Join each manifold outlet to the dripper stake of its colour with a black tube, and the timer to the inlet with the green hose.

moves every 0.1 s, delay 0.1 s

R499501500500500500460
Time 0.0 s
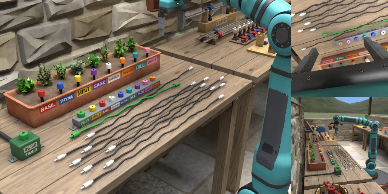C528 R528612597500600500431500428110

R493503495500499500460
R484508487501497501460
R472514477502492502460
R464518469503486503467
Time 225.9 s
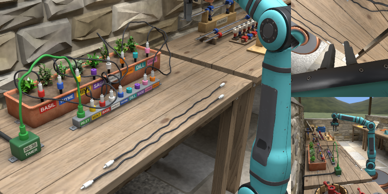C528 R551605618509600502476500597022

R559523512506483482500
R555532511507483483500
R549541510508483483500
R542548509509483484500
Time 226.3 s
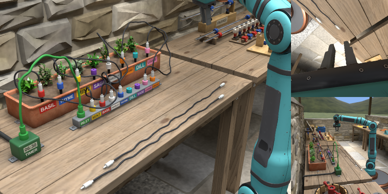C528 R571613621526596512458500591022

R534555508510483484500
R528560506510483485500
R523563505511482485500
R520564504511482486500
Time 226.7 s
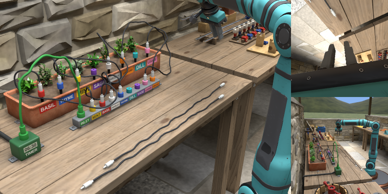C528 R583631623539588528441500581022

R517565504512483487500
R514566504512483488500
R511565503511485490500
R507561502509488492500
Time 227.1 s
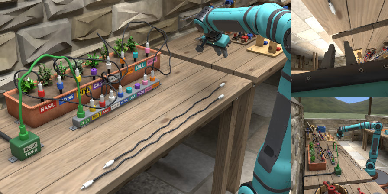C528 R589652625544576548426500568022

R504553501
R501543501503496498500
R500529501
R499516500
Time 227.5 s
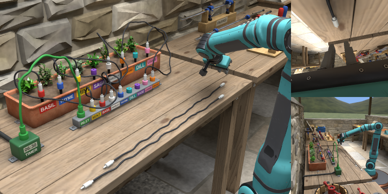C528 R591670625544570556421500561022

hold
hold
hold
R499509501499501500500
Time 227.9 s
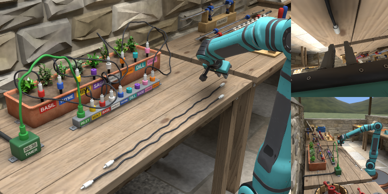C528 R591672625543570557420500561022

R499516501
R499522501
R499522501
R500521500
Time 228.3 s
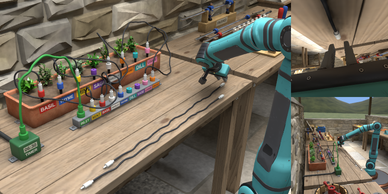C528 R591678625544571556421500561022

R500519500
R499514500
R499509500
hold
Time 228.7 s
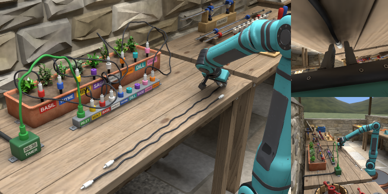C528 R591683625544571556421500561022

R499502500
hold
R499501501500500500493
hold
hold
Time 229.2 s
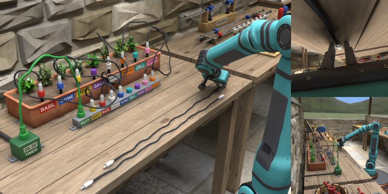C528 R591683625544571556421500561015

hold
R499500500500500500485
hold
hold
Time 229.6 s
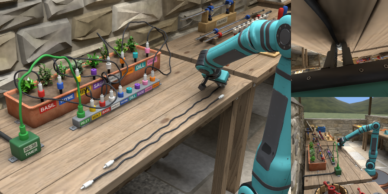C528 R591683625543571556421500561012

hold
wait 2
R499490500499500500500
R499477500
R499461500497502502500
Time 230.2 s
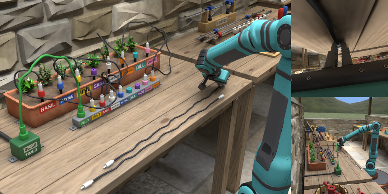C528 R591681625543571555421501561010

R499450500495505504500
R499443501492508507500
R499439501490510509500
R499437501488512511500
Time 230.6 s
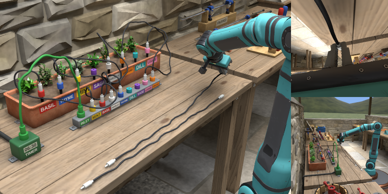C528 R591662625542578546426500567010

R499436500488513512500
R497436500488513512500
R494436500488512513500
R487437499488512513500
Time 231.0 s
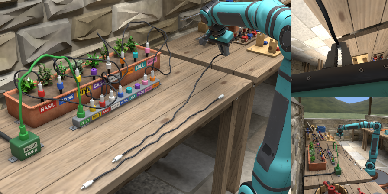C528 R590640625535589529437500577010

R478440496489513514500
R464447493490514515500
R452457490490514516500
R441470488490514517500
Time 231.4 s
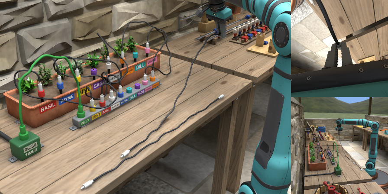C528 R580621623522597513449500586010

R434482487490514517500
R431492486491514517500
R429498485492514518500
R429501485493514519500
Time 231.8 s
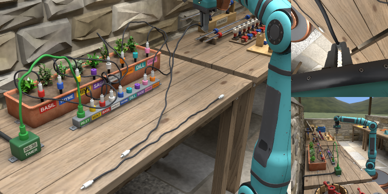C528 R558616618504600501464501593010

R429502485494514519500
R428502485495514519500
R428502485495514519500
R428503485496514520500
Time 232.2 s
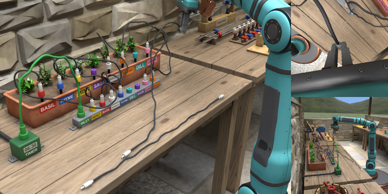C528 R535616613482598496479500598010

R429504485497515520500
R429508485498515520500
R431514485499515520500
R437526487500514520500
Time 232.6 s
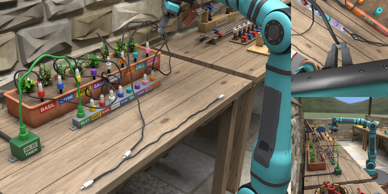C528 R511617608460591498495500600010

R445538488500514520500
R457550491501514519500
R469559494502514518500
R482565496502513516500
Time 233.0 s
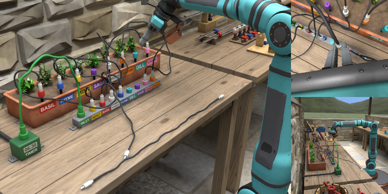C528 R495631604440580506511500599010

R491567498502511514500
R497564500502508510500
R500559500501505506500
R500547500
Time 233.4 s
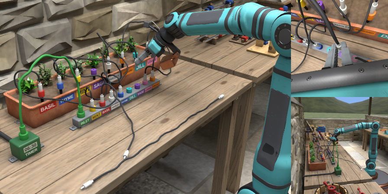C528 R493652604431571514521500598010

R500536500
R500521500
hold
R500503500
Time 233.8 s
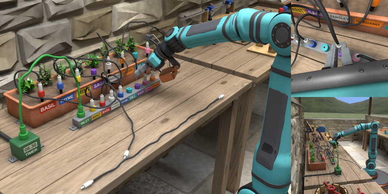C528 R493661603430570515522501598010

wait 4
R499501500
hold
hold
R500505497501500500500
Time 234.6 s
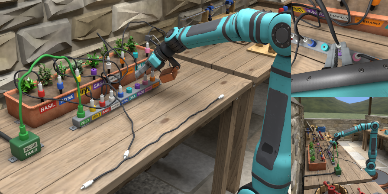C528 R493661603431570515522501598010

R500509493
R501512493
R500511495
R500510499
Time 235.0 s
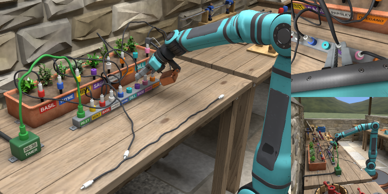C528 R493664601430570515522500598010

R499509500
R499508500
R499509500500500499500
R498512500500500498500
